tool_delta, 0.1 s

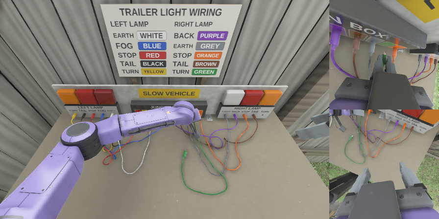R 409 323 242, -21 93 32, 84 1 54, 80. L 143 562 465, 36 78 50, 91 -41 -1, 12. Base. Head 0 46. Camera 626, 0 72 69, 100 0 0

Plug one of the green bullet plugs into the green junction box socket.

R500500500500500500500 L505499504500500500489
